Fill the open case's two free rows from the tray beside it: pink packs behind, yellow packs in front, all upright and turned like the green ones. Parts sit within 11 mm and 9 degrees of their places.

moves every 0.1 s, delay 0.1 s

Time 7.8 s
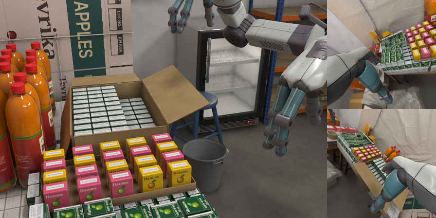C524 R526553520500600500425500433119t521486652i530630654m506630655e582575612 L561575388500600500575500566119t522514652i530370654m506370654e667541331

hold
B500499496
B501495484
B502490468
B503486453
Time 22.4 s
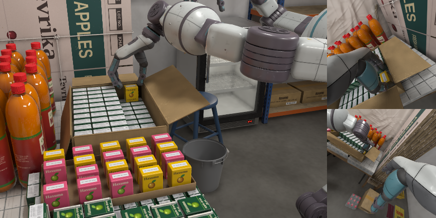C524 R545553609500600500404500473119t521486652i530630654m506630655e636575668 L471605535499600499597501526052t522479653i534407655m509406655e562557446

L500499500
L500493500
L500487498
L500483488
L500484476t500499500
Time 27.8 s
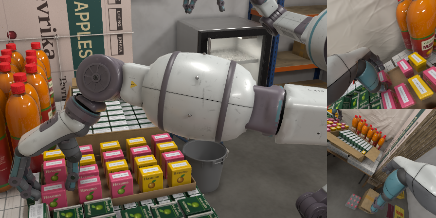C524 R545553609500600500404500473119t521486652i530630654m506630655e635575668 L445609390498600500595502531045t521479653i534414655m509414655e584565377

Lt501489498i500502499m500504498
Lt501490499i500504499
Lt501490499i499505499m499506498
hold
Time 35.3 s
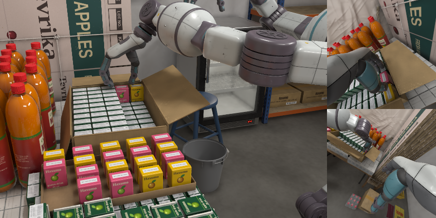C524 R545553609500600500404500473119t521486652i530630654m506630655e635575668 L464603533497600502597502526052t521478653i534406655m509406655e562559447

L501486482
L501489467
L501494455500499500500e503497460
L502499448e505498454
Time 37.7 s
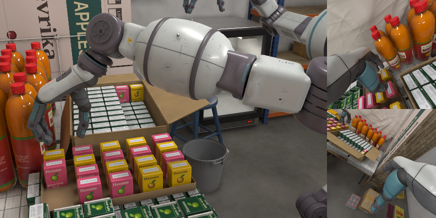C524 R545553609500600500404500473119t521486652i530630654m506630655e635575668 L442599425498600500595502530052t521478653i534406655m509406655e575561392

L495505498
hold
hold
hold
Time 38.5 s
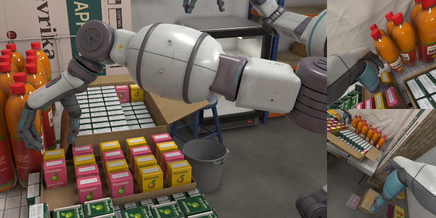C524 R545553609500600500404500473119t521486652i530630654m506630655e635575668 L438601423497600499595503531052t521478653i534406655m509406655e573562396

L493517499
L497514500
L497509499
L496506498
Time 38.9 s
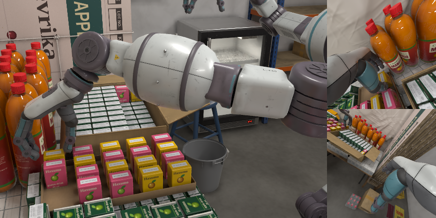C524 R544553609500600500404500473119t521486652i530630654m506630655e635575668 L436607423498600499595502531052t521478653i534406655m509406655e572565397

L497504499
Lt500499500
hold
hold
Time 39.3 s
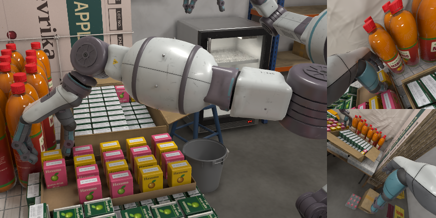C524 R545553609500600500404500473119t521486652i530630654m506630655e635575668 L435609423498600499595503531052t521479653i534406655m509406655e572566399

Li500502499m500503499
Lt501500500i500506499m500506499
Lt500501500i500505500
Lt500501500m500505500
Lt499500500i500504500m500504500
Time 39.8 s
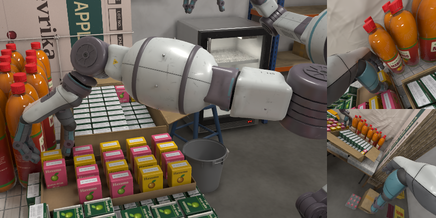C524 R545553609500600500404500473119t521486652i530630654m506630655e635575668 L435609423497600499595503531047t521479653i534411654m509412654e572566399

Lt500499500i500505500m500504500
Lm500499500
Lt500497500i500499500m499500500
Lt500493500i499500500m500502500
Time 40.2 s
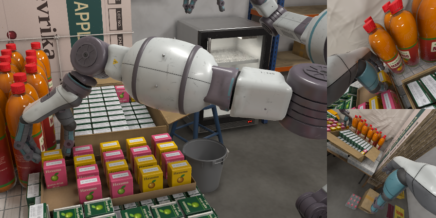C524 R545553609500600500404500473119t521486652i530630654m506630655e635575668 L435609423497600499595503531045t521479653i534414655m509413654e572566399

Lt501490499i499502499m500504499
Lt501490499i499504499m500505499
Lt501490499i500506499m500506499
Li500506499
hold
Lt500490498
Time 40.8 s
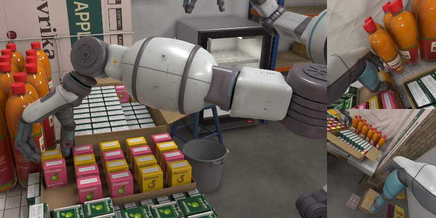C524 R545553609500600500404500473119t521486652i530630654m506630655e635575668 L435609423497600499595503531042t522477653i534414654m509415655e572566399

L500499500
L500491500
L500480500
L500468500e500482504
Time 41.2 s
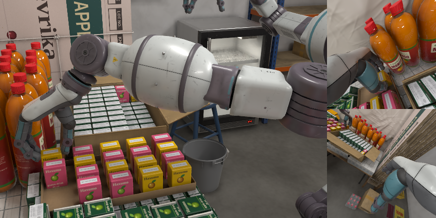C524 R544553609500600500404500473119t521486652i530630654m506630655e635575668 L435605423497600499595503531042t521477653i534414654m509415655e572564399

L502461501e502478503
L513461506e507480491
L525469512500501500500e511486479
L537482518e516492469
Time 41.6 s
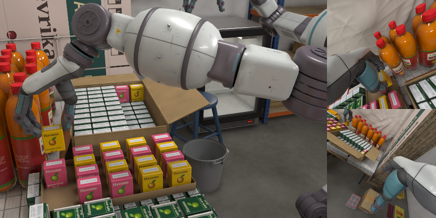C524 R545553609500600500404500473119t521486652i530630654m506630655e635576668 L439591425497600499595503531042t521477653i534414654m509414655e572558398

L546492524e521496464
L547500531e516500472
L541500537500501499500e509498485
L533501544e502498497
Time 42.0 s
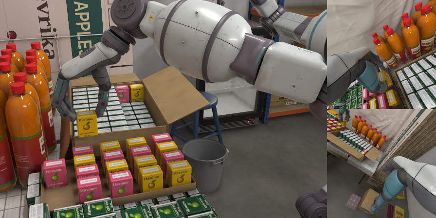C524 R545553609500600500404500473119t521486652i530630654m506630655e635576668 L457588436496600499595504530042t521477653i534414654m509415655e580555384

Re501499500 L527501549501501498500e496496507
L520503554501501498500e490496517
L513498555
L508502556500501499500
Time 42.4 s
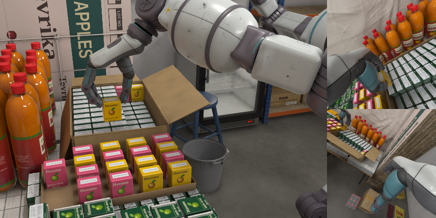C524 R545553609500600500404500473119t521486652i530630654m506630655e635575668 L468588460497600500596503529042t521477653i534414654m509415655e578554389

L505500556e483495534
L504500556500501499500e483494537
L504499556e485496537
L504500556500501500500e486496538
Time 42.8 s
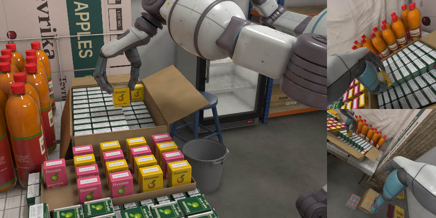C524 R545553609500600500404500473119t521486652i530630654m506630655e636575668 L470588484498600500596502528042t521477653i534414654m509415655e571552404

L504498556t501490499m499506498e487496540
L504499555e488497542
L504500555500501501500e490497541
L504501552e492495540
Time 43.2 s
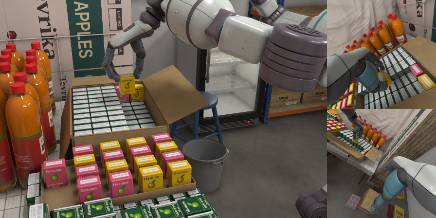C524 R545553609500600500404500473119t521486652i530630654m506630655e635575668 L472588508497600499596503526042t521477653i534414654m509415655e566550422

L504503547e496485538
L503505536e499486528
L502507524e498496520
L501507512
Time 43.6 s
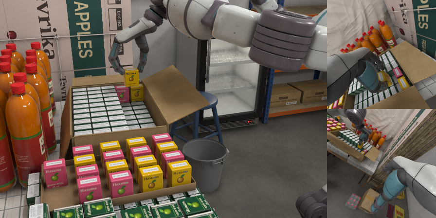C524 R545553609500600500404500473119t521486652i530630654m506630655e635575668 L473590524497600499596503526042t521477653i534414654m509415655e564546434

L500501503501501500500
L500500499
hold
hold
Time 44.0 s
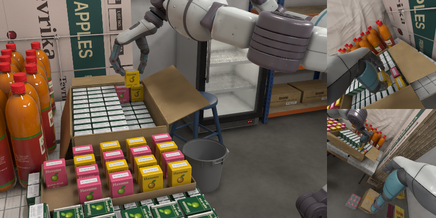C524 R545553609500600500404500473119t521486652i530630654m506630655e636575668 L473591526497600500597503525042t521477653i534414654m509415655e564547436

hold
hold
L500499501
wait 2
L500500500
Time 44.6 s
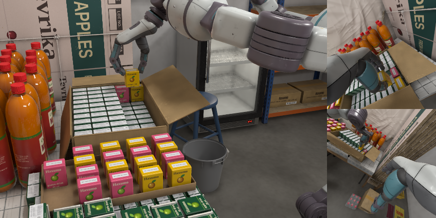C524 R545553609500600500404500473119t521486652i530630654m506630655e636575668 L473590526497600500597503525042t521477653i534414654m509415655e564547436

hold
L500506500
L500518502499501499500
L500527502
L499528502e498512500
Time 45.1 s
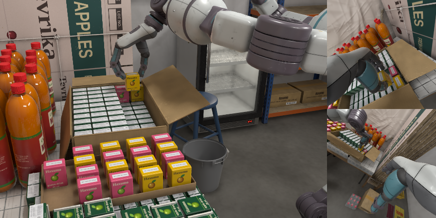C524 R545553609500600500404500473119t521486652i530630654m506630655e636575668 L473597527498600499597502524042t521477653i534414654m509415655e563551437

L499523501e498509501
L500515503e499506502
L500508504
hold
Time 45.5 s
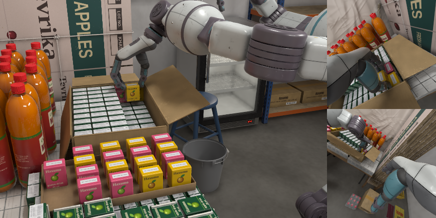C524 R545553609500600500404500473119t521486652i530630654m506630655e635575668 L473605528498600499597502525042t521477653i534414654m509415655e563554438

hold
Lt499490499
hold
Lt500495499i500502500m500503499
Lt501500500i500499500m500501500
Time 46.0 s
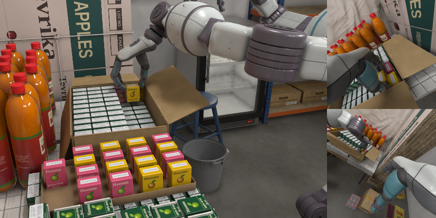C524 R545553609500600500404500473119t521486652i530630654m506630655e636575668 L473605528498600499597502525042t520477653i534415654m509415655e563554438

Lt501500500m500499500
Lt501500500i500499500
Lt501500500i500498500m500499500
Lt501501500m500499500
Lt500504500i500495500m500495500
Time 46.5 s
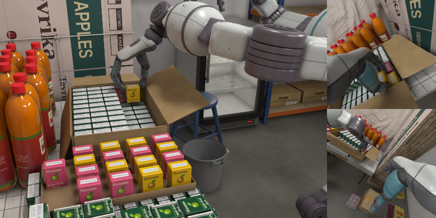C524 R545553609500600500404500473119t521486652i530630654m506630655e636575668 L473605528498600499597502524046t521479653i534413654m509413655e563554438

Lt500503500i500494500m500496500
hold
Li500499500
Lt500503500
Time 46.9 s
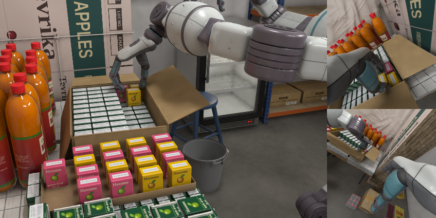C524 R545553609500600500404500473119t521486652i530630654m506630655e635575668 L473605528498600499597502525051t522480653i534408654m509409655e563554438

L500500500i500501500
L500496500i500501500
L500490500
L500485494
L500484482t500498500i500498500m500497500
L499487467t500496500
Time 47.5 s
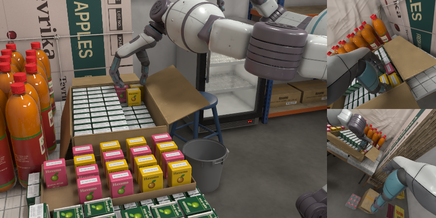C524 R545553609500600500404500473119t521486652i530630654m506630655e636575668 L473600526498600499597502524053t521483653i534409654m509409655e563552435

L498493454500499500500t500496500e506495463
L497498447e509496457
L498499446
L498499447501499499500t500499500
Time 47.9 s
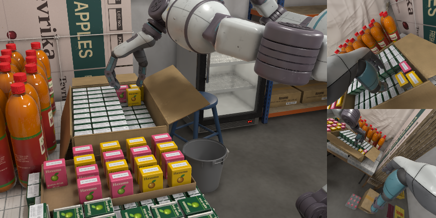C524 R545553609500600500404500473119t521486652i530630654m506630655e636575668 L472597506497600499597503525052t522479653i534407654m509406655e567550417

L498501447e512502460
L497500446500499500500
L498500446
L498499446500499500500e516501464
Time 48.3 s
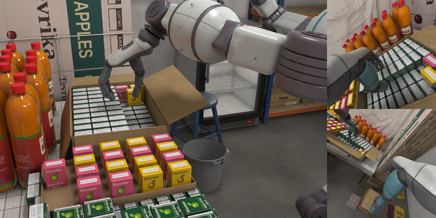C524 R545553609500600500404500473119t521486652i530630654m506630655e635576668 L471597486498600499596503527052t522479653i534407654m509406655e571552404

L498500447
L497499447500499500500
L497501447e517505469
Re499500500 L494500447500499500500e517501473
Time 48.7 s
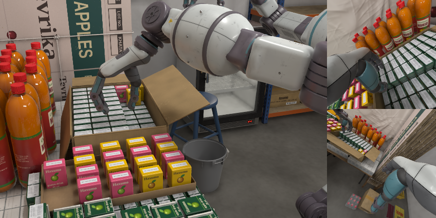C524 R545553609500600500404500473119t521486652i530630654m506630655e635575668 L470597463497600499596503528052t522478653i534407654m509406655e578553388

L490500447e514503478
L485498449500499500500e512502483
L481501450e507506489
L474500455500499500500e502503497
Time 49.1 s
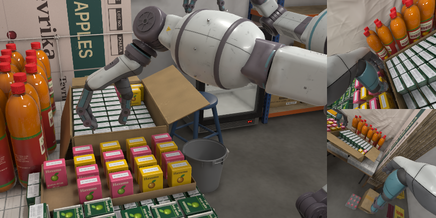C524 R545553609500600500404500473119t521486652i530630654m506630655e635575668 L466597440498600499596503529052t522478653i534407654m509406655e584554378

L467500458
L464501463500499501500
L463502468
L468505476499499501500
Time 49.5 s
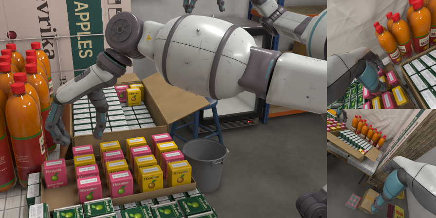C524 R545553609500600500404500473119t521486652i530630654m506630655e635575668 L453597421498600500595502530052t522478653i534407654m509406655e583557380

L477509484e490502516
L487509492e496501508
L495504497e498501503
Le499503500
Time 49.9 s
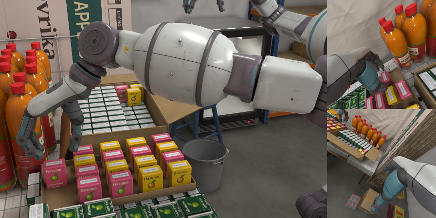C524 R545553609500600500404500473119t521486652i530630654m506630655e635575668 L442601413498600500595502530052t522478653i534407654m509406655e578558387

hold
hold
hold
L495507499
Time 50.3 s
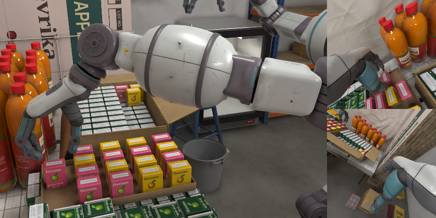C524 R545553609500600500404500473119t521486652i530630654m506630655e635576668 L442601413498600499595503531052t522478653i534407654m509406655e578559387

L492515498
L494518499
L497514500500500501500
L497509500
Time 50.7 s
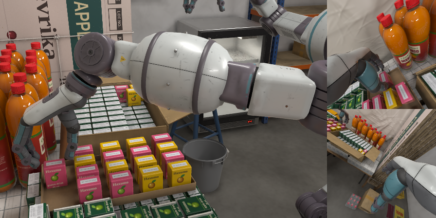C524 R544553609500600500404500473119t521486652i530630654m506630655e635576668 L440606412498600499595502531052t522478653i534407654m509406655e577562389

L497506499
L497504499
hold
Lt499499500
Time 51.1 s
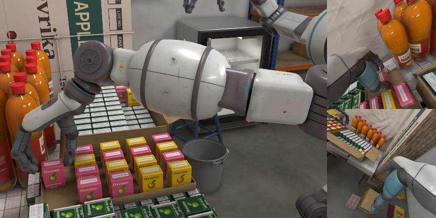C524 R545553609500600500404500473119t521486652i530630654m506630655e635576668 L438609412497600499595503531052t522479653i534407654m509406655e576563390

hold
hold
hold
hold
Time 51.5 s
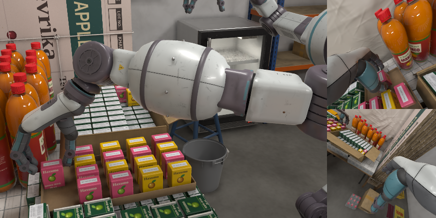C524 R545553609500600500404500473119t521486652i530630654m506630655e635576668 L438609412497600499595503531051t521478653i534407654m509406655e576563389

L500500499
hold
Lt500499499
hold
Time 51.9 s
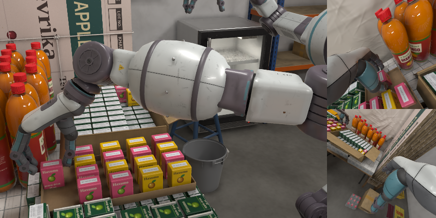C524 R545553609500600500404500473119t521486652i530630654m506630655e635576668 L438609412497600499595503531051t521478653i534407654m509406655e576563389

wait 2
Lt500497500i500503500m500504499
Lt500496500i500504500m500506499
Lt500501501
Li500504500m500504500
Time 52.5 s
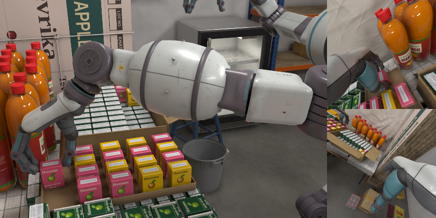C524 R545553609500600500404500473119t521486652i530630654m506630655e635576668 L439609412497600499595503531046t521476653i534410654m509411654e576563389

Li500504500m500499500
Li500504500
Lt500498500i500499500m501500500
Lt501494499i500501500m500503500
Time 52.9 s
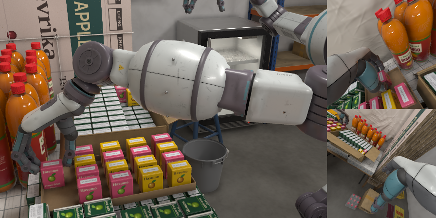C524 R545553609500600500404500473119t521486652i530630654m506630655e635576668 L438609412497600499595503531046t521479654i534413654m509411654e576563389

Lt501491499i500502500m500504500
L500500500t501489498i499504499m500505499
hold
Lt500490499i499506499m500506499
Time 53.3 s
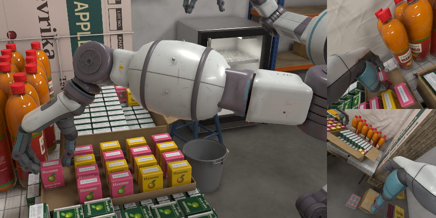C524 R545553609500600500404500473119t521486652i530630654m506630655e635576668 L438609412497600499595503531042t521475653i533412654m509412654e576563389

hold
hold
Li500504499
L500495500
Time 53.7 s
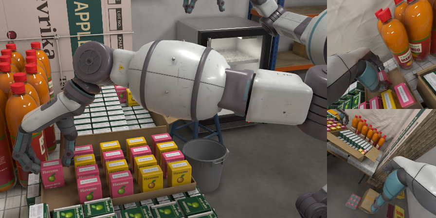C524 R545553609500600500404500473119t521486652i530630654m506630655e635576668 L438609412497600499595503531042t521476653i533413654m509413655e576563389

L500485500
L500473500e499483504
L501464500
L506461505
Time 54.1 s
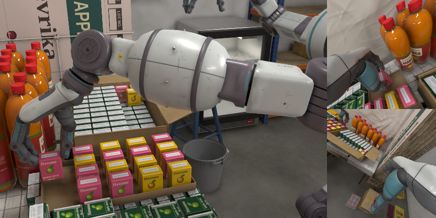C524 R545553609500600500404500473119t521486652i530630654m506630655e636575668 L438598412497600500595503531042t521476653i534413654m509413655e576558391

L516467512499500501500
L527476519499500503500
L537488526499501503500e521491469
L540497532499501502500e519493474
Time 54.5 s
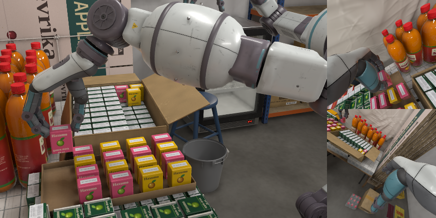C524 R545553609500600500404500473119t521486652i530630654m506630655e636575668 L447588418493600498595507531042t521476653i534413654m509413655e580553385

L538499538500501502500e513496482
L532500543500501502500e508496491
L527503546499500502500e501496499
L520501549499501502500e495495508
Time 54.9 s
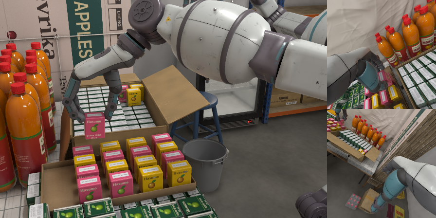C524 R545553609500600500404500473119t521486652i530630654m506630655e635575668 L463587437488599497595513529042t521476653i534413654m509413655e586551376

L514501551500501502500e489496516
L508500553500501502500e486497521
L503500553499501502500e483497527
L500500553499501503500e481497531
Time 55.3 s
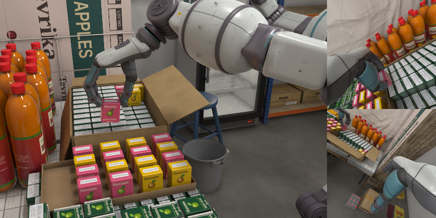C524 R545553609500600500404500473119t521486652i530630654m506630655e635575668 L467588459484599496595517528042t521476653i534413654m509413655e581549385

L499501553499501503500e482496533
L499500553499501503500e482497535
L499501552499500503500e483499536
L499499552499500504500e484496538
